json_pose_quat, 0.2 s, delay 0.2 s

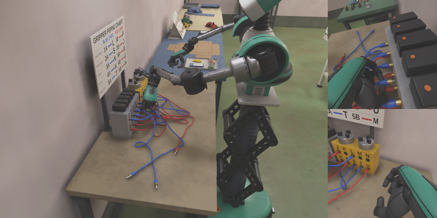R 435 -329 181, 0 49 -87, 100 2 1, 13, tips 17 27 106, 17 67 107, 6 44 74, -10 40 66, -22 39 60. L 565 82 102, 39 2 -92, 23 -97 8, 1, tips 15 -35 106, 20 -57 108, 6 -45 63, -11 -44 55, -23 -42 51. Base. Camera 231 1203 818, 16 -84 -53, -98 -18 0
{"right": {"position": [0.435, -0.329, 0.181], "rotation": [0.178, -0.675, -0.692, -0.184], "gripper": 0.013, "thumb": [0.017, 0.027, 0.106], "index": [0.017, 0.067, 0.107], "middle": [0.006, 0.044, 0.074], "ring": [-0.010, 0.040, 0.066], "little": [-0.022, 0.039, 0.060]}, "left": {"position": [0.565, 0.082, 0.102], "rotation": [0.016, 0.972, 0.122, 0.200], "gripper": 0.001, "thumb": [0.015, -0.035, 0.106], "index": [0.020, -0.057, 0.108], "middle": [0.006, -0.045, 0.063], "ring": [-0.011, -0.044, 0.055], "little": [-0.023, -0.042, 0.051]}, "base": [0.000, 0.000, 0.000]}

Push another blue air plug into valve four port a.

{"right": {"position": [0.436, -0.329, 0.181], "thumb": [0.017, 0.026, 0.107], "index": [0.017, 0.067, 0.108], "middle": [0.007, 0.044, 0.074], "little": [-0.021, 0.039, 0.059]}, "left": {"position": [0.573, 0.082, 0.103], "rotation": [0.009, 0.960, 0.139, 0.244], "gripper": 0.000, "thumb": [0.019, -0.053, 0.095], "index": [0.022, -0.038, 0.095], "little": [-0.022, -0.042, 0.051]}}
